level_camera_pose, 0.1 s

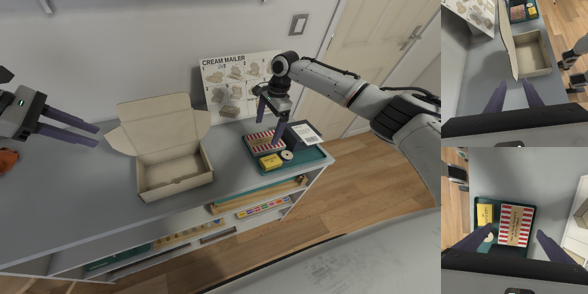R 188 450 495, 0 100 0, -28 0 96, 126. L -381 339 348, 51 81 28, 35 10 -93, 45. Base. Head -18 48. Camera 543, 0 74 67, 100 0 0
R547612374500600500472500596126 L405585337551581528535510407045 B500500500 E500500

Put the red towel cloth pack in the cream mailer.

R547613374 L405585337551582528536510407045
